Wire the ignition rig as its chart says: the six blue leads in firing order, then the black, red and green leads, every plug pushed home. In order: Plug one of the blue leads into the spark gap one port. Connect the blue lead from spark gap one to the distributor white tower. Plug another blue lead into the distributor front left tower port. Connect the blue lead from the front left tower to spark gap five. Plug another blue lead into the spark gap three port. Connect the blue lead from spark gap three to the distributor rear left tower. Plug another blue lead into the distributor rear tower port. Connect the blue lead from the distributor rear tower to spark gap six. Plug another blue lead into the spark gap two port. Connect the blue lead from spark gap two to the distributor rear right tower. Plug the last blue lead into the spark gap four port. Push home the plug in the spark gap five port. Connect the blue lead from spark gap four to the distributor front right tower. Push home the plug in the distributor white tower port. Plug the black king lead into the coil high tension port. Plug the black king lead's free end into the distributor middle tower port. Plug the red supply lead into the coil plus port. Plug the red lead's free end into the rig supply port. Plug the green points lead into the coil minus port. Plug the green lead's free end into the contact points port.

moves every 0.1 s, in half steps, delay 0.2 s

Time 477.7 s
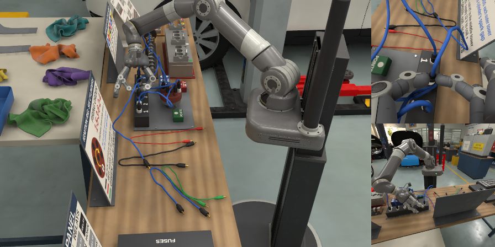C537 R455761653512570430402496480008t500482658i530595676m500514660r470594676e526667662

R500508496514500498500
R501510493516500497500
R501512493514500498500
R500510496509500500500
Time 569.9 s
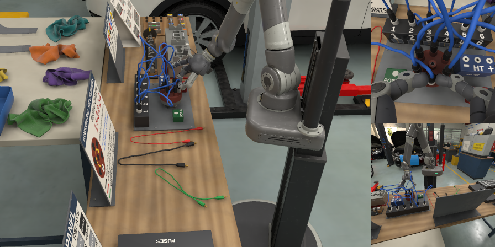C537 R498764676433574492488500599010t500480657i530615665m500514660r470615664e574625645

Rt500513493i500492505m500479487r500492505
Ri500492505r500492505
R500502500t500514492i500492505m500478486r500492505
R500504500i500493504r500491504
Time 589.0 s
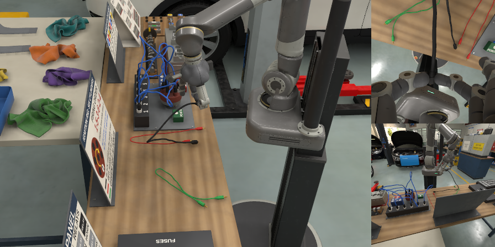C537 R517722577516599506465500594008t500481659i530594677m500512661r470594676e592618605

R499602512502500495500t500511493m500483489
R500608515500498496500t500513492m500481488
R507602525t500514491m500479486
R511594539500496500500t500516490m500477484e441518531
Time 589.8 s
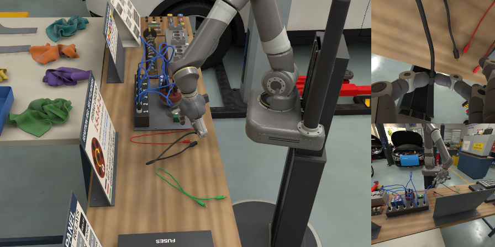C537 R519763588522597508462501593008t500481659i530594677m500512661r470594676e561623619

R514524590498502510500
R512512595496504511500
R512506595496504511500
R512504595498506510500
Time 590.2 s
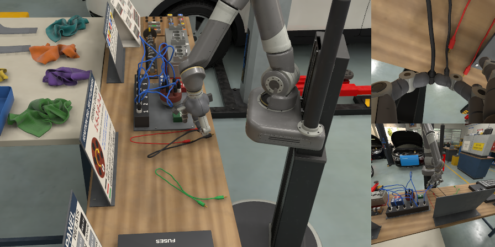C537 R522772606516599506462501592008t500481659i530594677m500512661r470594676e563623623

R508500595500508509500
R503498595500510509500
R504496597500512509500
R502494598498512510500t500516490m500476484
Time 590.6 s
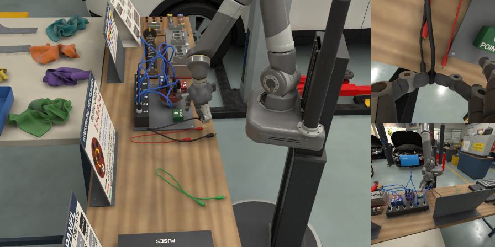C537 R523772627509600502466501594008t500481659i530594677m500512661r470594676e571621626

R501490596497510512500t500514491i500499500m500478486r500499501
R501488594498508516500t500513492m500481487
R501484594498506521500t500511493m500483489e532498518
R501480594495504524500t500509495m500487492
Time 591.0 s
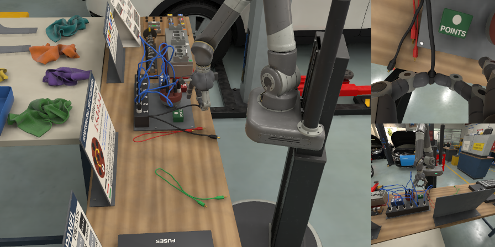C537 R523771648500600499474501597008t500481659i530593677m500512661r470594676e576621629

R501478596494504527500t500510494m500486491
R502482587495504524500t500511493i500501500m500483489r500501500
R501488561497504519500t500513492m500481487
R499492538499502512500t500514491m500479486
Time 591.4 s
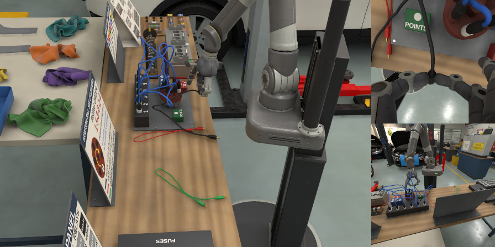C537 R523767668483598495477501597008t500481659i530593677m500512661r470593677e583620634

R499494518t500516490m500476484
R500498504501500502500t500515491m500477485
Rt500512493i500497501m500482489r500498501
Rt500509495m500487492
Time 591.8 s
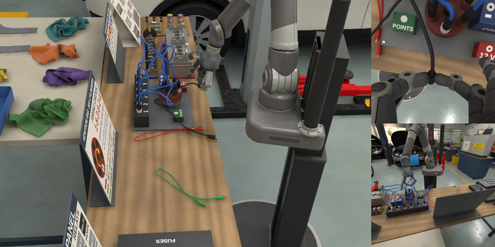C537 R523765675476597494478500598008t500481659i530594677m500512661r470594677e586621638

Ri500499500r500499500
hold
Ri500502499r500501499
hold
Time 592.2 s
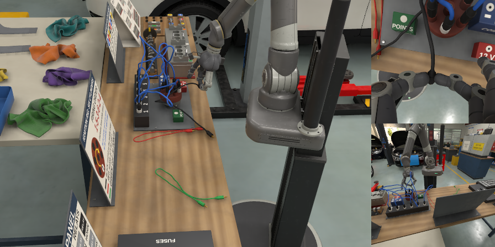C537 R523765675476597495478500598008t500481659i530592677m500512661r470593677e586621638

hold
R498498505500500504500
R496496515498500510500
R492492530495498518500
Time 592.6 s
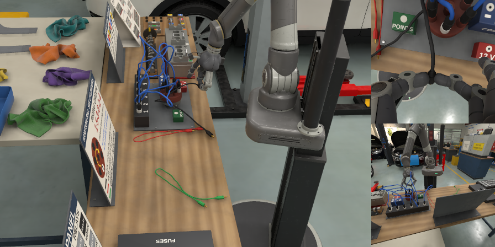C537 R523765675475597495478500598008t500481659i530593677m500512661r470593677e586621638

R488488547493498527500t500510494i500501500m500485490r500501500
R486484557492498532500t500512493m500482489
R483482560492498536500t500513492m500480487
R475484557490496537500t500515491m500477485e558536575
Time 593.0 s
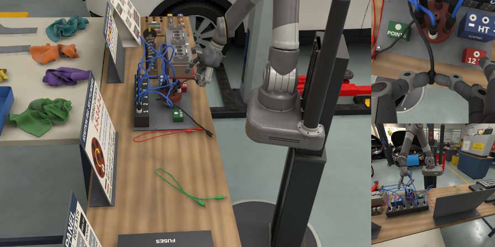C537 R520763683461592490477500597008t500481659i530594676m500512661r470594677e591623644

R467488554490496537500t500516490m500475483e543542577
R451496548492496536500t500517489m500474482e527548580
R437504539494496536500e521558587
R428508535493494534500e524572592
